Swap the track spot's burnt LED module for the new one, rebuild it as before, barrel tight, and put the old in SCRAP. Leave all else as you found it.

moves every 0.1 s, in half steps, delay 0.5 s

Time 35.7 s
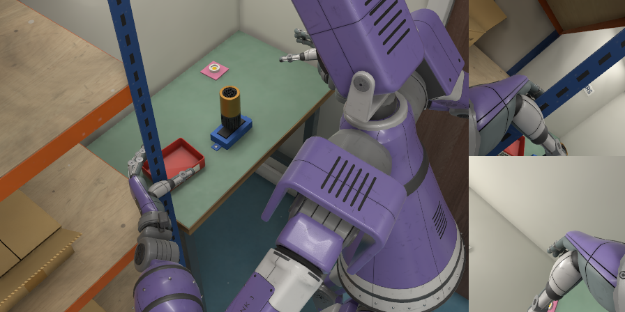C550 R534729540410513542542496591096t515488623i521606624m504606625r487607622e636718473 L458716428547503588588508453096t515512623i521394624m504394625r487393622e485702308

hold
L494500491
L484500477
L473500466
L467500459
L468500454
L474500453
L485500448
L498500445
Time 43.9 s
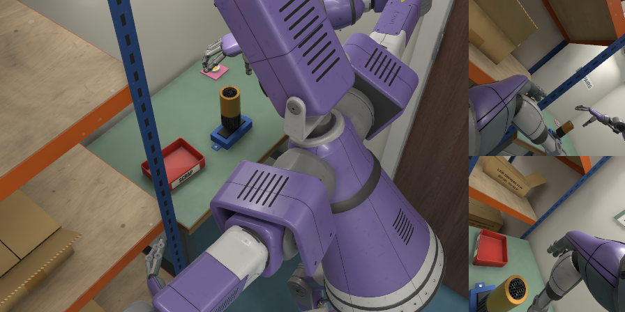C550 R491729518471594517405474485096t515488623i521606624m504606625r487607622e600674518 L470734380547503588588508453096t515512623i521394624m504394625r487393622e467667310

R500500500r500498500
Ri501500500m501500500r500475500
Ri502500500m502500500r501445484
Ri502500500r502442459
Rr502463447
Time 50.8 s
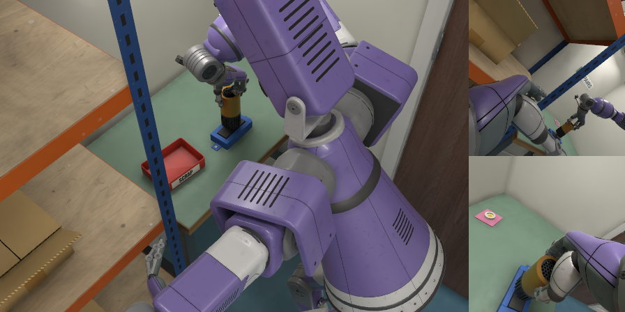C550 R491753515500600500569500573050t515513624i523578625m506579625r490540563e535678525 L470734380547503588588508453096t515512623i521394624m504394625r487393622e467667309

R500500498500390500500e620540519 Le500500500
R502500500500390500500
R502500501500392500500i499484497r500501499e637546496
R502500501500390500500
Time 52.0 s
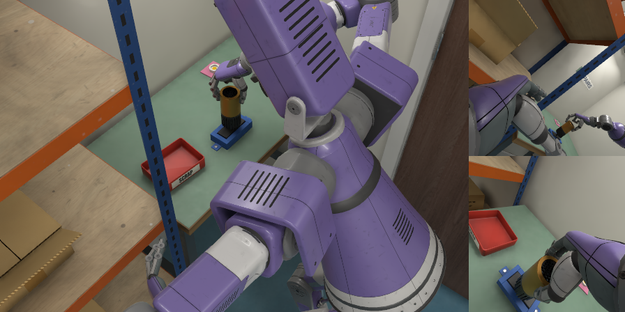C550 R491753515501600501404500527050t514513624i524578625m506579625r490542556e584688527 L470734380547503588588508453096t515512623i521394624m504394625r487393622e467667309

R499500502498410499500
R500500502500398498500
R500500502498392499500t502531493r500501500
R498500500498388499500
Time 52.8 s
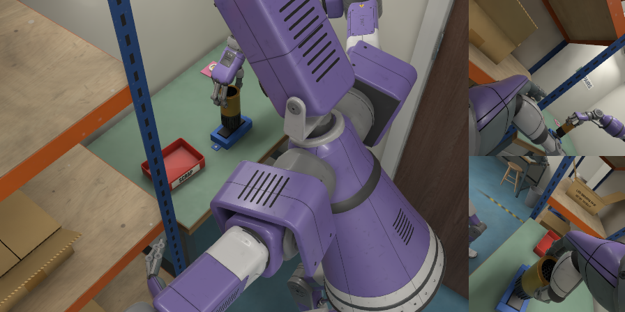C550 R491753515499600501445501417050t514513624i524578625m506579625r490542556e575687529 L470734380547503588588508453096t515512623i521394624m504394625r487393622e467667309

R498500499501392498500
R498498499501390498500
R498500499500406498500e449490484
R498500499500428498500
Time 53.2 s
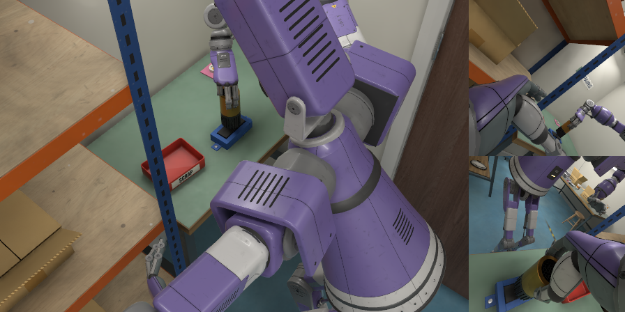C550 R491753515499600500521500402050t515513624i524578625m506579625r490543556e554687530 L470734380547503588588508453096t515512623i521394624m504394625r487393622e467667309

R498498499502456500500
R498498499502482500500
hold
hold
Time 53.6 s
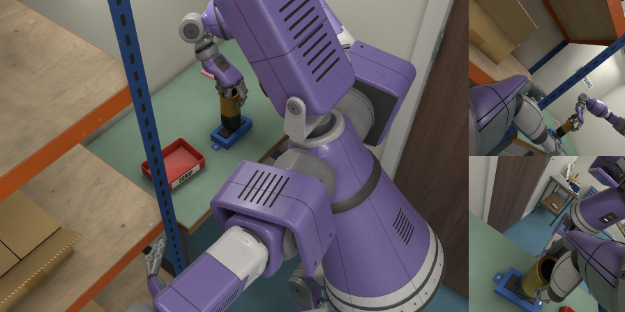C550 R491753515500600500583500445050t515513624i524578625m506579625r490543556e538686527 L470734380547503588588508453096t515512623i521394624m504394625r487393622e467667309

R500500498t501520497i499490499m500489498
Rt500505500i500498500m500497500
Rt500499500i500501500m500501500
Rt500499500i500501500m500501500
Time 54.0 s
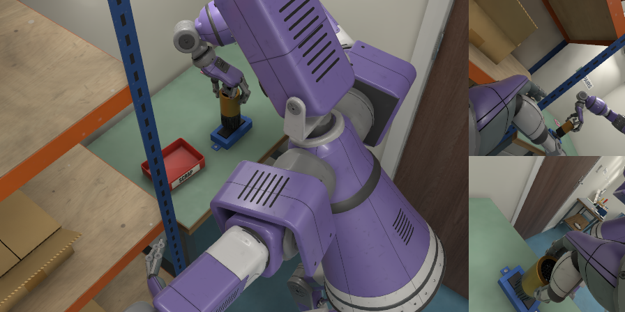C550 R491753515500600500595500469050t515513624i524578625m506579625r490543556e534684526 L470734380547503588588508453096t515512623i521394624m504394625r487393622e467667310

Rt500499500i500502500m500502500
Rt500498500i500502500m500502500
Rt500493500i500507500m500507500r500499502
Rt500494500i499507500m500507500r500498506
Rt500497500i499505500m500504500r500497507
Rr500498506
Rt500501500r500500504
hold
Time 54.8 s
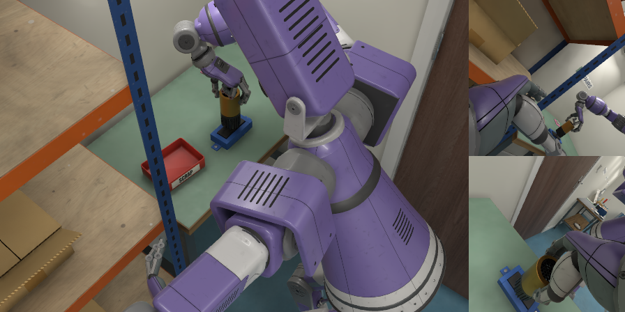C550 R491753515500600500595500469056t515510625i524581625m506582625r490543556e534684526 L470734380547503588588508453096t515512623i521394624m504394625r487393622e467667310

R500500500500506500500r500500502
R500500500500526500500
R500500500500552500500
R500500500498580500500e532504511
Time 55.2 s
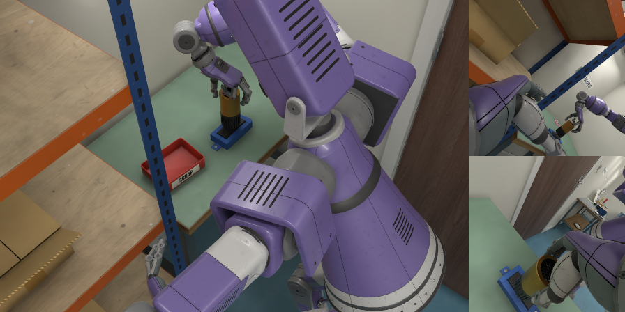C550 R491753515500600500595500469068t515505625i523587625m506588625r490540563e534684526 L470734380547503588588508453096t515512623i521394624m504394625r487393622e467667310

R500500502498598500500
R500500502500606500500
R502502500500610500500e581506517
R500500500500612502500
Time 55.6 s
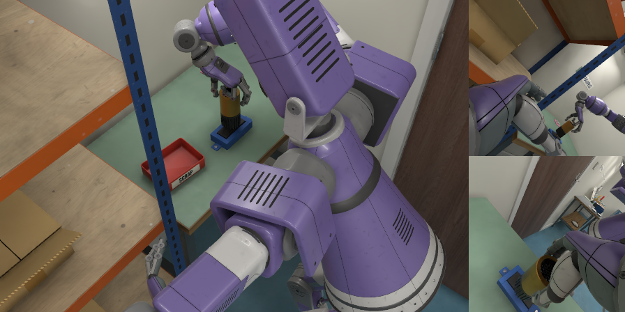C550 R491753515500600500592500462067t515506625i523587625m506588625r490540566e535684526 L470734380547503588588508453096t515512623i521394624m504394625r487393622e467667310

R500498500500610502500
R500498500499610502500e599500502
R502500500499612502500
R502500500500610500500
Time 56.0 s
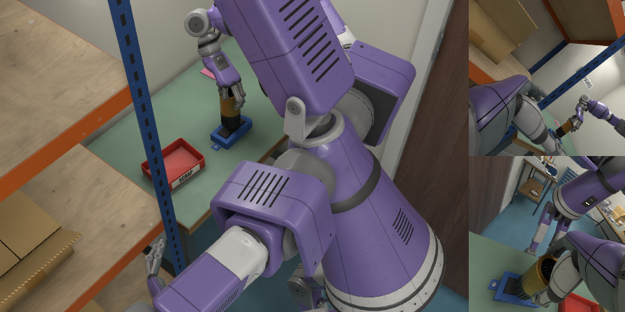C550 R491753515500600500551500414067t515506625i523588625m506588625r490540566e544686529 L470734380547503588588508453096t515512623i521394624m504394625r487393622e467667309

R501502498500608500500
R500498498500598502500
R500500498500586502500
R500500498500580502500
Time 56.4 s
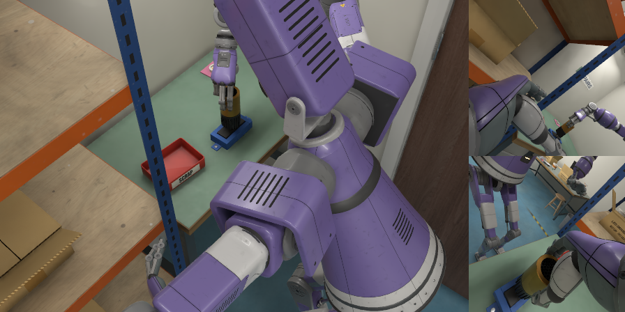C550 R491753515501600500472501404067t515506625i523588625m506588625r490540566e563687530 L470734380547503588588508453096t515512623i521394624m504394625r487393622e467667309

R500500498498578500500
R500500498498580500500
R500500500500584500500
R499498502500586502500
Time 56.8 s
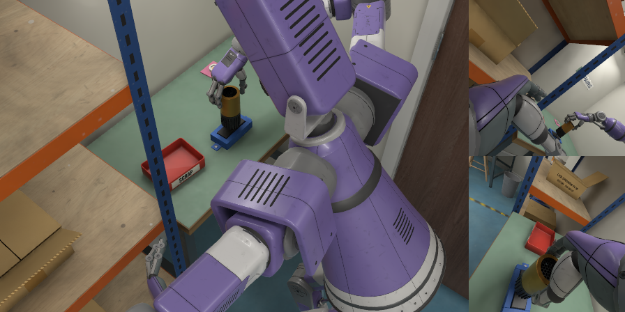C550 R491753515501600501414501449067t515506625i523588625m506588625r490540566e581688528 L470734380547503588588508453096t515512623i521394624m504394625r487393622e467667309

R499498502500590502500
R498498500500598500500
R498500500500608500500
R498500500502610500500
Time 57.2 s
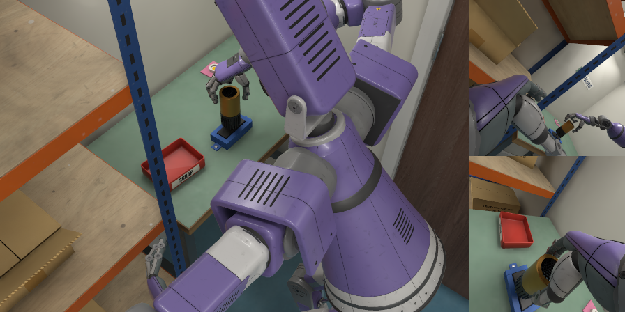C550 R491753515501600500400501504067t515506625i523588625m506588625r490540566e587689526 L470734380547503588588508453096t515512623i521394624m504394625r487393622e467667309

R498500500502612500500e370490508
R498500500501612498500
R500500502501612498500e388496491
R500500498500610498500e401480484
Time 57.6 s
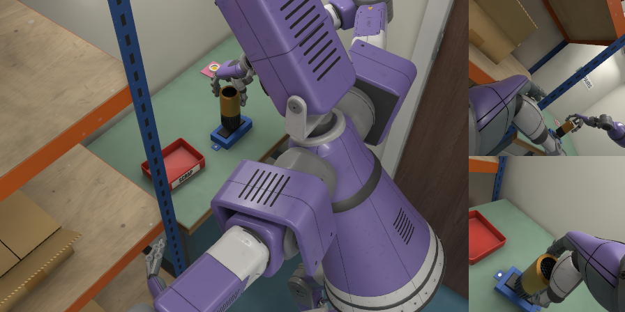C550 R491753515500600499429501571067t515506625i523588625m506588625r490540566e574689529 L470734380547503588588508453096t515512623i521394624m504394625r487393622e467667309

R500502498500606498500e412460479
R500498500500586498500e435456479
R500498500500558498500e461466485
R500500500500530498500
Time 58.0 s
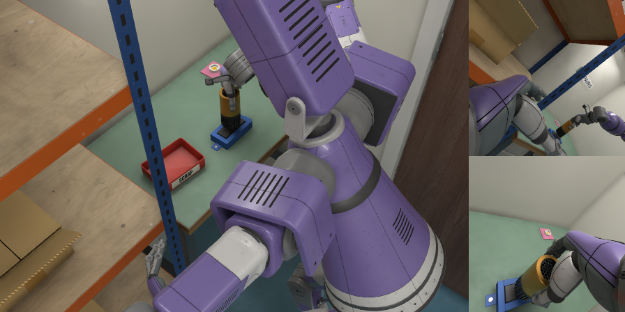C550 R491753515499600500491500600067t515506625i523588625m506588625r490540566e555688530 L470734380547503588588508453096t515512623i521394624m504394625r487393622e467667310

R500498500
hold
R500500500500500500500
hold
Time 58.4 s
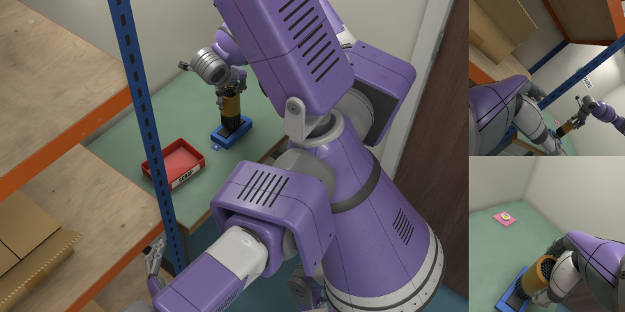C550 R490753515499600500559500581067t515506625i523588625m506588625r490540566e538682527 L470734380547503588588508453096t515512623i521394624m504394625r487393622e467667310

Rt500503500i500497500m500496500
Rt500509500i500491500m500490500
Rt500504500i500498500m500498500
Rt500499500i501500500m500499500
Rt500498500i500497500m500499500
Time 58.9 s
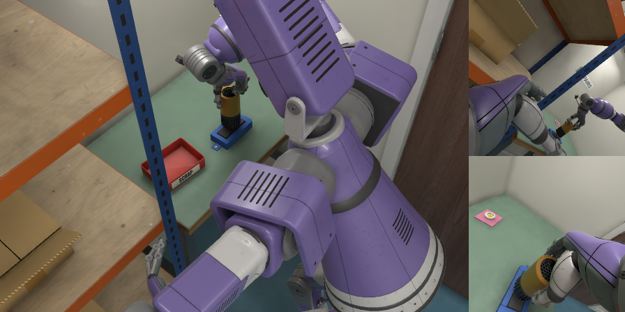C550 R491753515500600500569500572067t515506625i523588625m506588625r490540566e536680526 L470734380547503588588508453096t515512623i521394624m504394625r487393622e467667310

Rt500507499m500495499r500500499
Rt501520498i499490499m500490498r500500497
Rt502530494i499487498m500486496
R500500500500494500500t502529494i499487498m500486497r500500497
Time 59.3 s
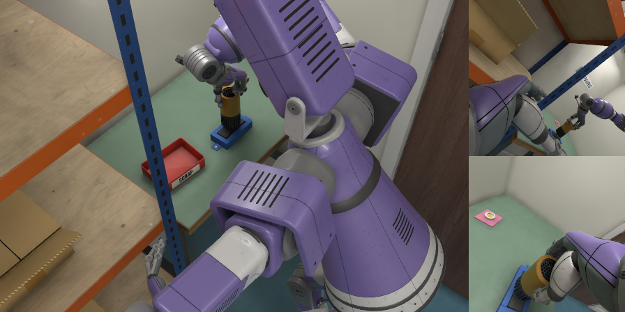C550 R491753515500600500569500572056t515511625i523582626m506581625r490540566e536680526 L470734380547503588588508453096t515512623i521394624m504394625r487393622e467667310

R500500500500474500500t502529494i499485498m500484497r500500497
R500498502500448500500t501527495i499486498m500485497r500500497
R500498502500420500500t501524495i499487498m500487497r500500497e542484510
R500500500500400500500t500521497i499490499m500489498r500501497
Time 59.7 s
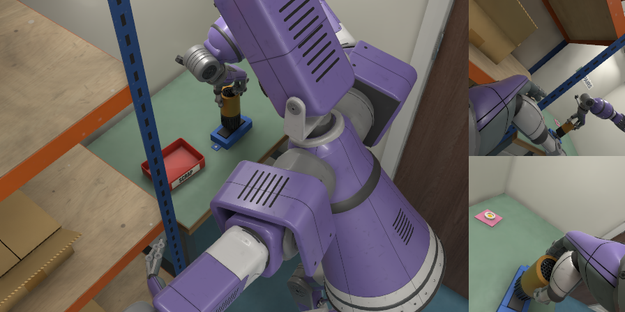C550 R491753515500600500569500572053t515513624i524580625m506580625r490540565e536680526 L470734380547503588588508453096t515512623i521394624m504394625r487393622e467667310

R502500500500394500500t500517497i499492499m500491498
R502500500498388500500t500514498i499494499m500492498r500501498
R500500500500390500500t500512499m500493499r500501498
R500500498500390500500t500513499e635540503
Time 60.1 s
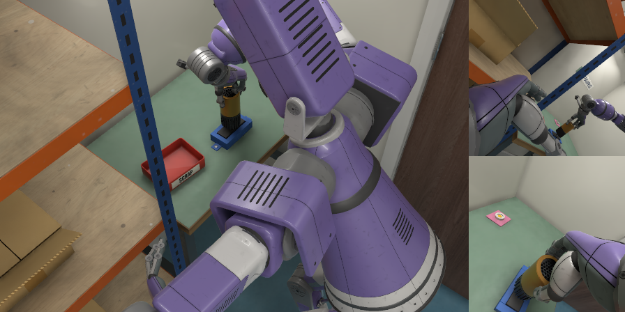C550 R491753515500600500555500584051t516514624i524579625m506579625r490540561e538680526 L470734380547503588588508453096t515512623i521394624m504394625r487393622e467667310

R500500500500388500500t500516498m500492498r500501499
R502500501498394500500t501518498i499492499m500491498r499501499
R502500501498400500500m500490498
R502500500498408500500t500519497i499491499
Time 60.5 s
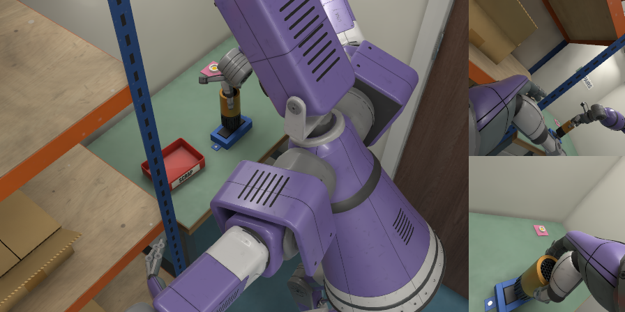C550 R491753515500600500483500599051t515513624i524579625m506579625r490541558e554679530 L470734380547503588588508453096t515512623i521394624m504394625r487393622e467667309

R500500502498414500500t500518497
R500500502498420500500
R500500502498420500500
R500500502498422500500
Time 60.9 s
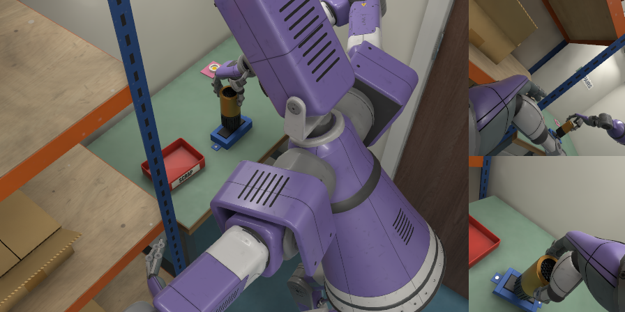C550 R491753515501600500418501558051t516513624i524579625m506579625r490542556e579686528 L470734380547503588588508453096t515512623i521394624m504394625r487393622e467667310

R499500502498422499500
R499500502498416499500t499517498
R500500502498404499500
R500500500500396498500
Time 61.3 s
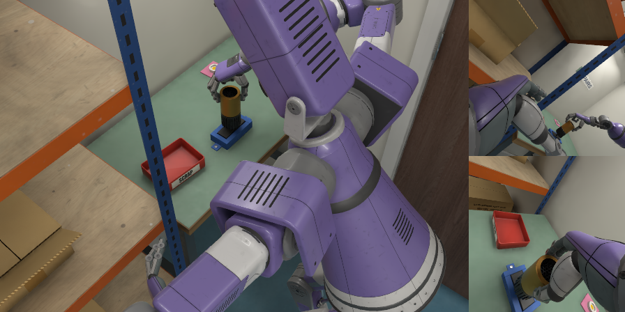C550 R491753515501600501400501497051t516513624i524579625m506579625r489543556e587689526 L470734380547503588588508453096t515512623i521394624m504394625r487393622e467667310

R500500500500390498500
R498500500500388498500
R498500500500388498500
R500500500500390498500e397494493
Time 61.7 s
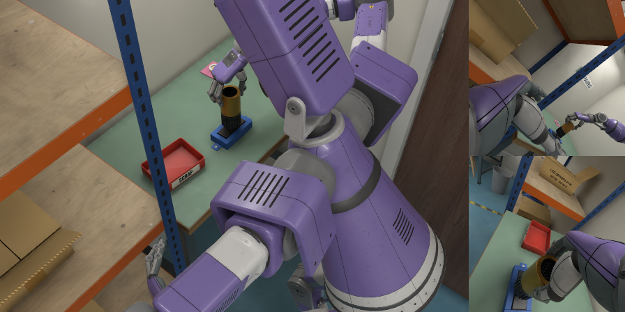C550 R491753515500600501418501443051t516513624i524579625m506579625r489543556e580687528 L470734380547503588588508453096t515512623i521394624m504394625r487393622e467667310

R500500500500390498500
R500498500501388498500e411484483
R500500500501390498500
R498498500500396500500e444486483
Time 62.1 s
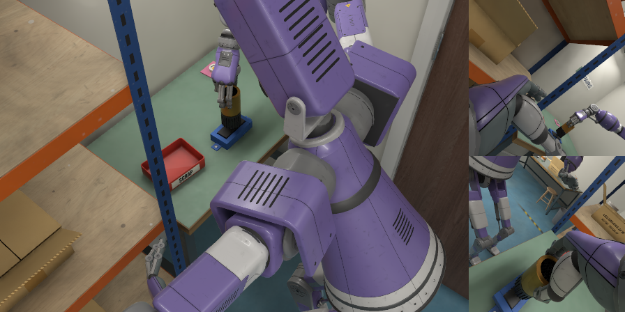C550 R491753515499600501481501402051t515513625i524579625m506579625r489543556e562687531 L470734380547503588588508453096t515512623i521394624m504394625r487393622e467667310

R498498500500414500500
R498500500500442500500
R500500498502470500500
hold
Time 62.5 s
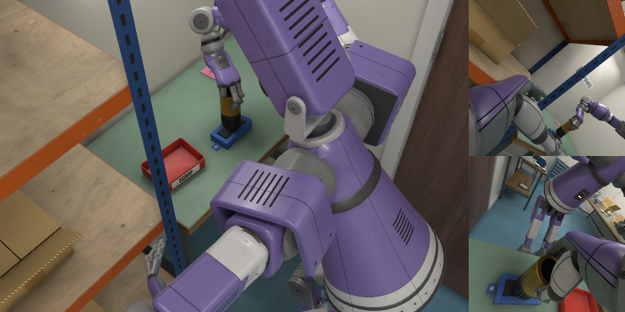C550 R491753515500600500557500418051t515513625i524579625m506579625r489543556e543686528 L470734380547503588588508453096t515512623i521394624m504394625r487393622e467667309

R500500500500500500500
hold
hold
Rt500511499i500495500m500494499
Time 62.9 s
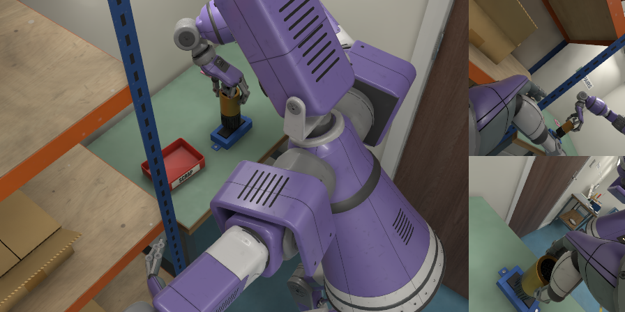C550 R491753515500600500594500466051t515513625i524579625m506579625r489543556e534684526 L470734380547503588588508453096t515512623i521394624m504394625r487393622e467667310

Rt500503500i500499500m500498500
Rt500499500i500501500m500501500
Rt500499500i500501500m500501500
Rt500498500i500502500m500502500
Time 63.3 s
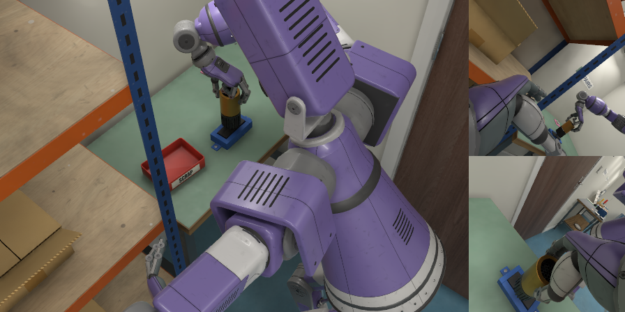C550 R491753515500600500595500470052t515513625i524579625m506579625r489543556e534684526 L470734380547503588588508453096t515512623i521394624m504394625r487393622e467667310

Rt500497500i500502500m500502500
Rt500494500i500506500m500507500r500499502
Rt500496500m500505500r501498506
Rr501498508
hold
Rr500500504
hold
R500500500500506500500r500500502
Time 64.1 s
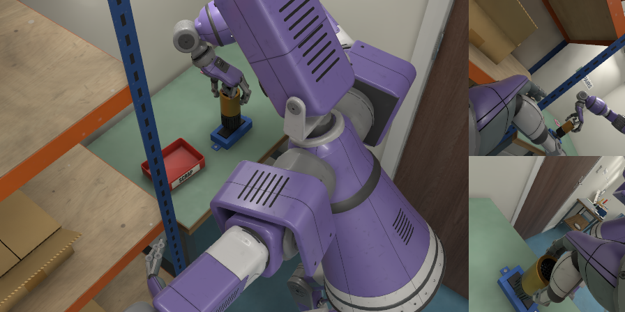C550 R491753515500600500595500469063t515507625i524585626m506586626r489542557e534684526 L470734380547503588588508453096t515512623i521394624m504394625r487393622e467667310

R500500500500526500500
R500500500500552500500e518500506
R500500500500582500500
R500500500500600500500
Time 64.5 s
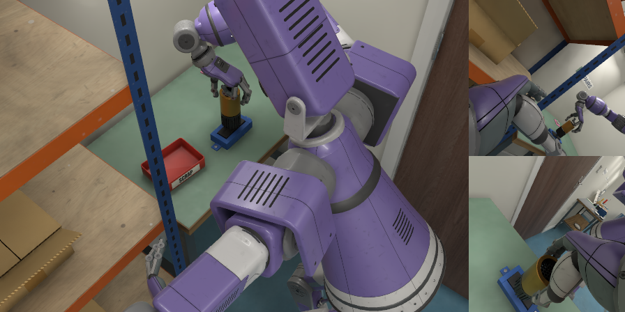C550 R491753515500600500595500469066t515506625i524587625m506587626r490541564e534684526 L470734380547503588588508453096t515512623i521394624m504394625r487393622e467667310

R502500500500610500500e568510518
R500500502500610502500
R500500500500608502500e588500513
R500500500498608500500
